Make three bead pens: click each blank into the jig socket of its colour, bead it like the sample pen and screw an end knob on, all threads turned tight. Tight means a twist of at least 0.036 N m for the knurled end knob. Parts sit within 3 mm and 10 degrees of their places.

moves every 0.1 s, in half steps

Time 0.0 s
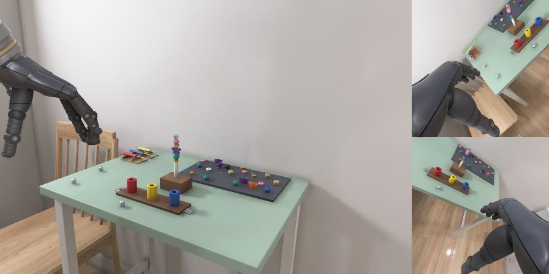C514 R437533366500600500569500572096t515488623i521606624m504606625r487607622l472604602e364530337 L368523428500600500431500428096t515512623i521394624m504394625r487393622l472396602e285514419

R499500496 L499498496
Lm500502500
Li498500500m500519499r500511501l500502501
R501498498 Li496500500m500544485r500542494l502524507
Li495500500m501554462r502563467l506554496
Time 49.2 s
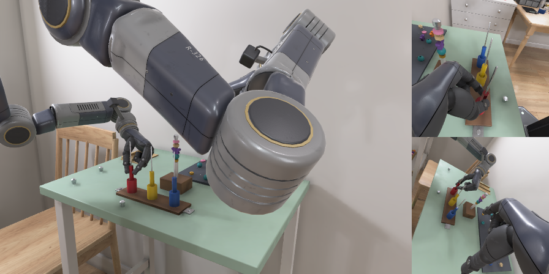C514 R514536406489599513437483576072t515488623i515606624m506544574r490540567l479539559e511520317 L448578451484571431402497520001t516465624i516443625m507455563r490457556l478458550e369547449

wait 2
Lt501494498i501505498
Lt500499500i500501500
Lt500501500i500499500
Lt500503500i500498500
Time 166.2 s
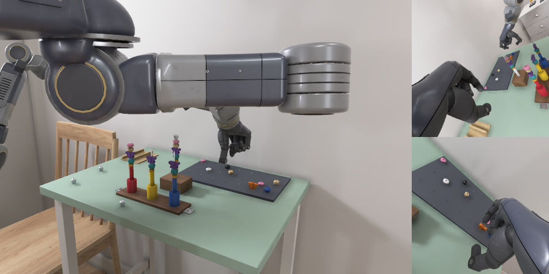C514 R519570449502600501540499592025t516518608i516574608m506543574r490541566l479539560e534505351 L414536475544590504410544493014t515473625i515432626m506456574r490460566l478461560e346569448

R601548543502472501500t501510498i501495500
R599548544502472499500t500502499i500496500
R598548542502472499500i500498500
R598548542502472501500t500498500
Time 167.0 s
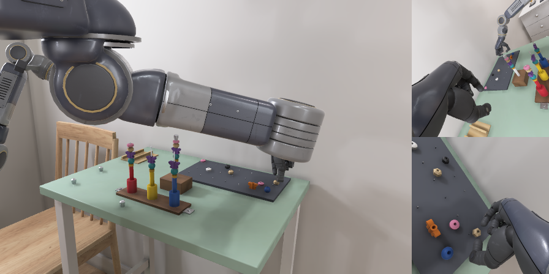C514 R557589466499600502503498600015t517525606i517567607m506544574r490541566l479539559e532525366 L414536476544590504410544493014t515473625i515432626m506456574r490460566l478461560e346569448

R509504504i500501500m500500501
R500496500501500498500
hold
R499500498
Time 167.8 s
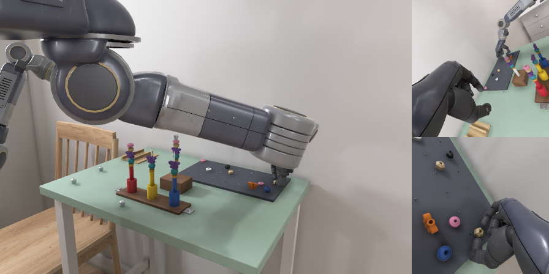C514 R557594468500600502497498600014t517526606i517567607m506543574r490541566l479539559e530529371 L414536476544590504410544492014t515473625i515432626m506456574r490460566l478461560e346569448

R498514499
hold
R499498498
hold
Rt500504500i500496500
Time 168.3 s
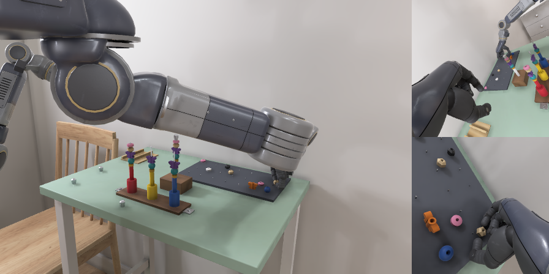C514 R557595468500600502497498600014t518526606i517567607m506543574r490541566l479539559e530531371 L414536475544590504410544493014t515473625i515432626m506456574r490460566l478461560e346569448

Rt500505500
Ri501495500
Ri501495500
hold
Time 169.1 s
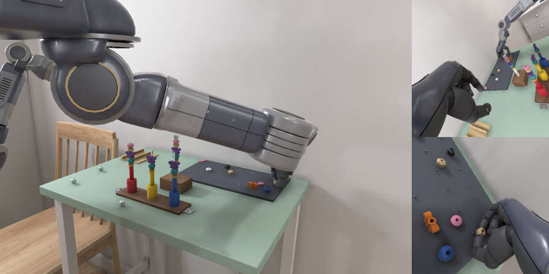C514 R557595468500600502497498600005t517531606i518560608m506543574r490541565l479539559e530530371 L414536475544590504410544493014t515473625i515432626m506456574r490460566l478461560e346569448

Rt501505497i501495497l500500497
R498494499m500500497r500500497
R495478497t500505498i501494497m500500497r500500497l500500498e505484497
R488458495i501494498m500500497l500500498e510476489
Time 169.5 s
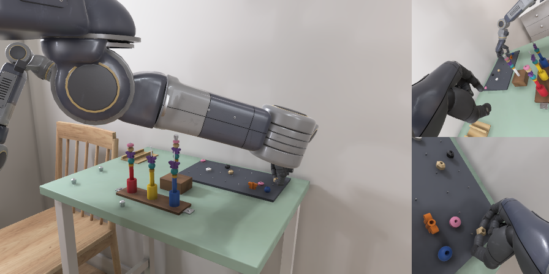C514 R557592468500600502498498600003t518533605i518559607m506544570r491540561l479539556e530529371 L414536475544590504410544493014t515473625i515432626m506456574r490460566l478461560e346569448

R464450489m500500497r499500497l501501498e513468472
R439448481m500500497l501501498
R417444475m500500497r500501497l500501498
R405440471
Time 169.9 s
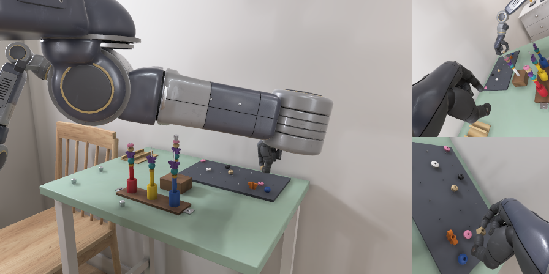C514 R543581464500600502498498600003t518533606i518559608m506544566r490541558l479541553e533521362 L414536475544590504410544493014t515473625i515432626m506456574r490460566l478461560e346569448

R401440471500500500500i501493497m500500497r500501498l500500498e508442461
R399438471
R399438471
R399440471501502502500m500502499r500501499l500501499
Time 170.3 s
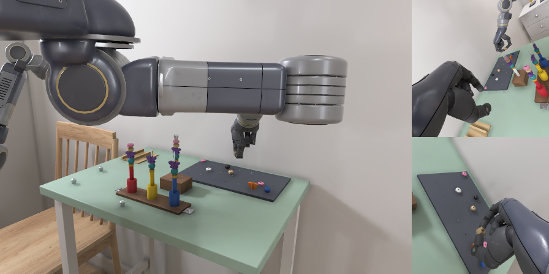C514 R521568457501600502498498600003t518533606i518559608m506544563r490542557l479541552e534509354 L414536475544590504410544493014t515473625i515432626m506456574r490460566l478461560e346569448

R401440471e497442488
R399440471
R397444470
R394452468e498486515
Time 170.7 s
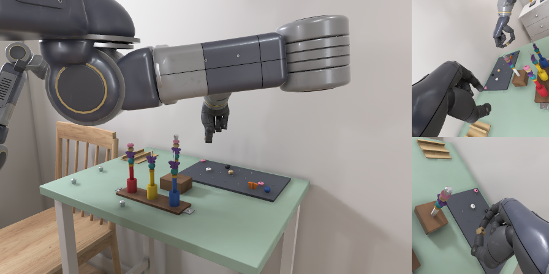C514 R499555451501600503499497600004t518533606i518559608m506546563r490542556l478541551e533497352 L414536475544590504410544493014t515473625i515432626m506456574r490460566l478461560e346569448

R392464467498502501500e501496527
R390476467e504516545
R390492467
R394504468
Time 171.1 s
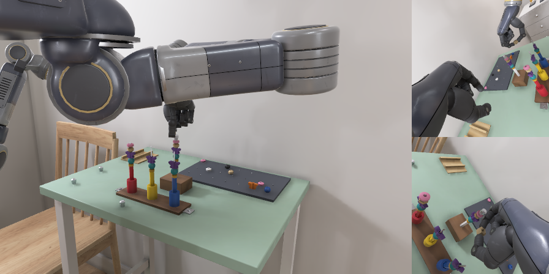C514 R475552444501600502500498600004t518533606i518559608m506546563r490542556l478542551e534498361 L414536475544590504410544493014t515473625i515432626m506456574r490460566l478461560e346569448

R412510474
R435510482
R466506488
R490502494501500502500
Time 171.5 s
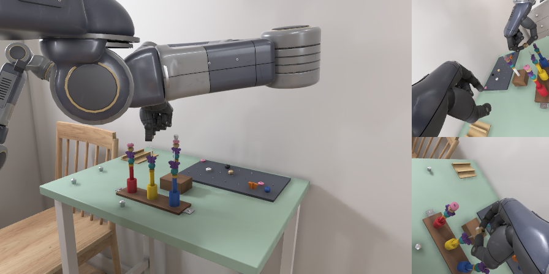C514 R464553441501600502500498600004t518533606i518559608m506546563r490542556l478542551e532497373 L414536476544590504410544492014t515473625i515432626m506456574r490460566l478461560e346569448

hold
hold
hold
R500516500
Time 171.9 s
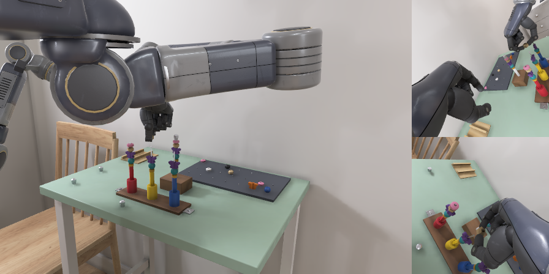C514 R464554441500600502500498600004t518533606i518559608m506546563r490542556l478542551e532498372 L414536475544590504410544493014t515473625i515432626m506456574r490460566l478461560e346569448

R502530499e501512502
R502532499
R501528498
R499532498
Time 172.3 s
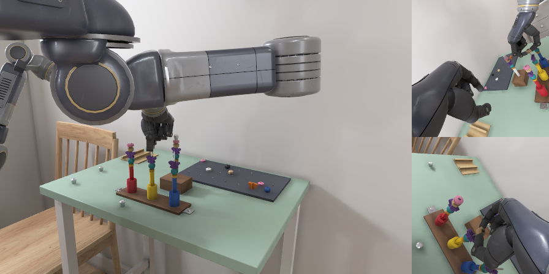C514 R465561441500600502500498600004t518533606i518559608m506546563r490542556l478542551e532501373 L414536475544590504410544493014t515473625i515432626m506456574r490460566l478461560e346569448

R499534496
R499522498
hold
Rt499504499i501493496r499501499
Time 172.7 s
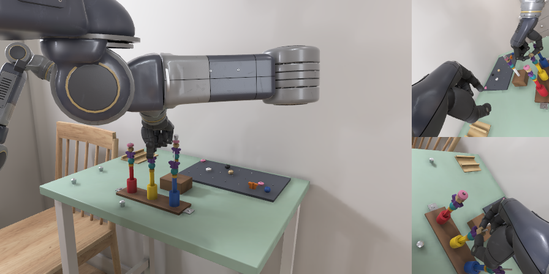C514 R465565441500600502500498600004t518533606i518559608m506546563r490542556l478542551e533505373 L414536475544590504410544493014t515473625i515432626m506456574r490460566l478461560e346569448

hold
Rt500503499i501495497
Rt501501499i500498499r501500500
Rt501500499i500501500
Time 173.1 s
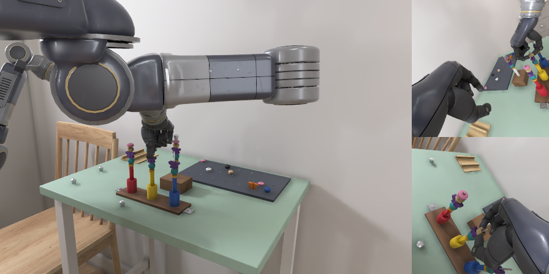C514 R465565441500600502500498600005t518533606i518560607m506546563r490543556l478542551e533505373 L414536475544590504410544493014t515473625i515432626m506456574r490460566l478461560e346569448

Rt501498499i500502500
Rt500496501i499503500
Rt500495500i500504500
Rt499495500i499506500m500499505r499499502l500499504
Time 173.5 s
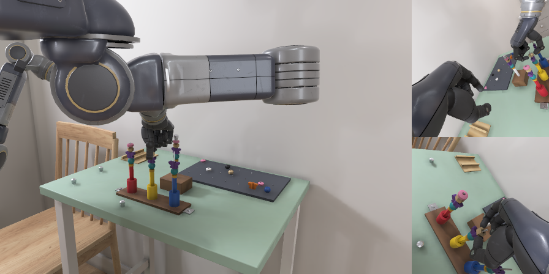C514 R465565441500600502500498600012t518528606i518564608m506545563r491543556l478542551e533505373 L414536475544590504410544493014t515473625i515432626m506456574r490460566l478461560e346569448

Rm500498507r499498506l500499503
Rm500498507r500499504l500498505
Rm500500506r500497504l500500503
R499494498m500500504r500498504l500501503
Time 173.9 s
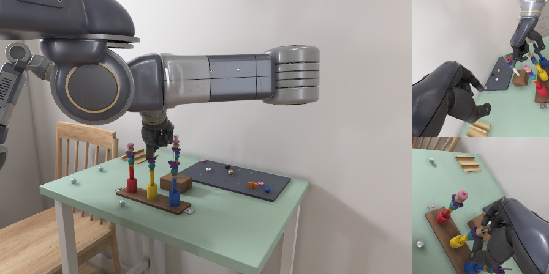C514 R465565441500600502500498600015t517526606i517568608m506544572r490540562l478540556e533505373 L414536475544590504410544493014t515473625i515432626m506456574r490460566l478461560e346569448

R499472498m500500503l501500502
R502448501500502500500l500500502e498460494
R518442512500506500500r500501501
R536448526500508500500r500501501l500499501
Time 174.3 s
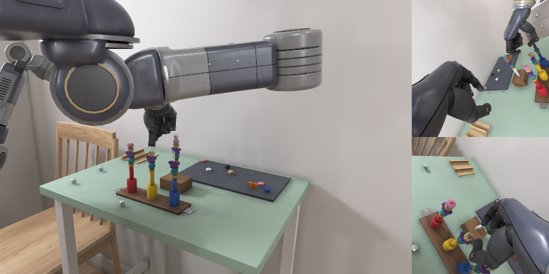C514 R467555443500600502503498600015t517526606i517568608m506543574r490540565l478540559e532498372 L414536475544590504410544493014t515473625i515432626m506456574r490460566l478461560e346569448

R560464546500514500500r500501502l501499501
R581476561500518500500e498490492
R588488567500520500500e499496498
R591500569500522500500e500508508
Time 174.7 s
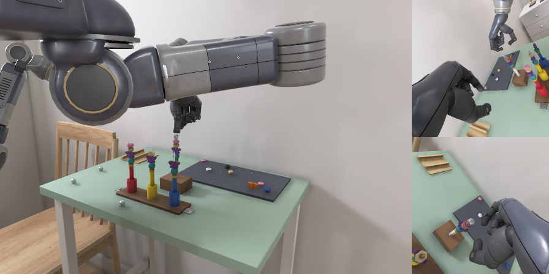C514 R485550457500600502516498599015t517526606i517568608m506543574r490540566l479539559e532496369 L414536475544590504410544492014t515473625i515432626m506456574r490460566l478461560e346569448

R586522566500524500500e499522521
R583542563502524499500e497526528
R576560558501524498500
R570574554501522498500
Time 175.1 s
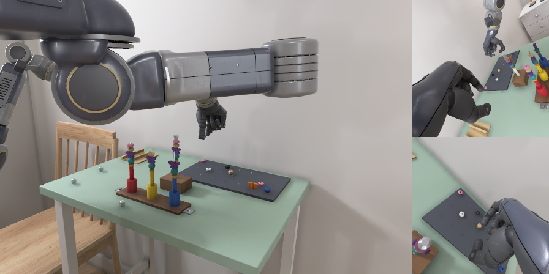C514 R502560471500600501533499594015t517526606i517568608m506543574r490540566l479539559e532502375 L414536475544590504410544493014t515473625i515432626m506456574r490460566l478461560e346569448

R563582549502522499500
R560588546502522499500e489550536 Le500500500
R557588545501522498500e486548539
R555584543501520498500e483548538
